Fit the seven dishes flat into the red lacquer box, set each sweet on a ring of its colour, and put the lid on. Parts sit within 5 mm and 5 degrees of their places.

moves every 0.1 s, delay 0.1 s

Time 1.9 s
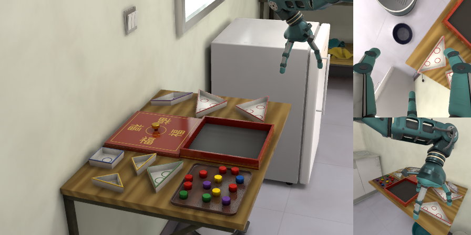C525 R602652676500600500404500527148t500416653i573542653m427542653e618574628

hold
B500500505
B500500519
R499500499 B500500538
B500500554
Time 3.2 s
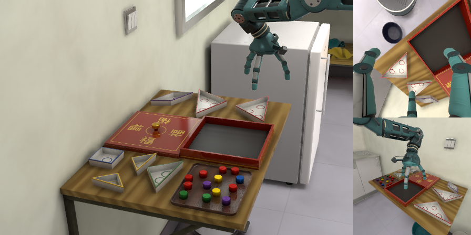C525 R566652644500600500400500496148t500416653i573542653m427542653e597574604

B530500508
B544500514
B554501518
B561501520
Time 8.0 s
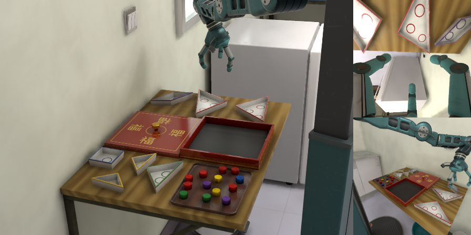C525 R531662714502596527432481571092t500441653i545526653m455526653e540589650

R460515501513510503500t500508500i490494500m510494500e481520486
R451517498515512505500t500508500i489494500m511494500e479526479
R448518493516513506500t500510500i489494500m511494500e479529475
R449517488515514508500t500512500i489494500m511494500
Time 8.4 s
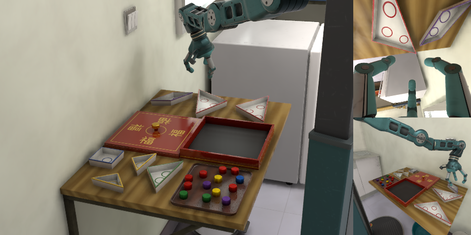C525 R514668714502590544444464575067t500451653i533519653m467519653e532597644

R451514483514515509500t500512500i489493500m511493500
R453509481513515511500t500513500i489494500m511494500
R453503479513515513500t500513499i494497499m506497499
R454498477513516515500t500513499i495497499m505497499
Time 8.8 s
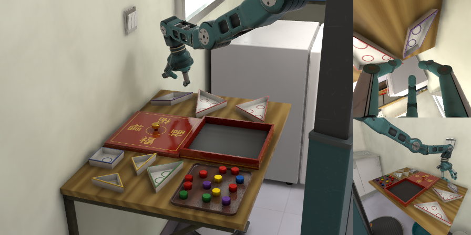C525 R494673708502579561467443575037t500466653i520512653m480512653e525609633

R455495473512516516500t500507500i498499499m502499499
R457495468509516517500t500505498i489494496m511494496
R461496462506515517500t500501500i499500500m501500500
R466499457504515518500t500503500
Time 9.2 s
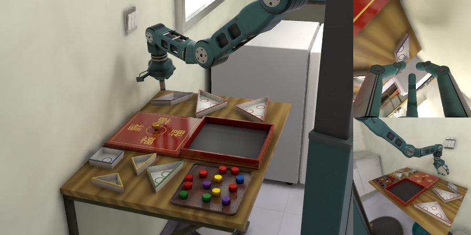C525 R476671696501570572499429570021t500476652i514508651m486508651e521620621

R470502452502515518500t500510497i492495495m508495495
R474504448499515518500t500500501i502501501m498501501
R478505444496515517500t500499500i500500501m500500501
R482507440494514516500t500505499i495497498m505497498
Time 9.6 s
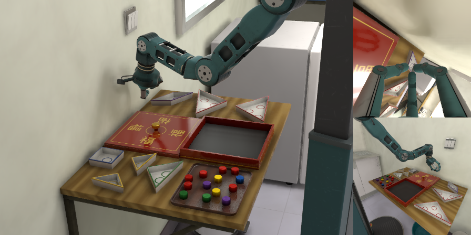C525 R464671676499569572531432566015t500481651i512507650m488507650e521629607

R485508438492514516500t500501501i504502502m496502502
R489508435490513516500
R493509433488513515500
R498511431486512513500i503502501m497502501
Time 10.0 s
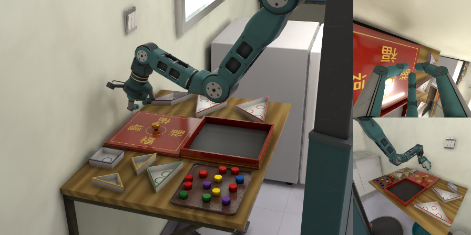C525 R458675649496577564557450565020t500481652i515509652m485509652e526637595

R503513429484512511500
R506512427483511510500
R509508427481511509500
R511505430481510508500
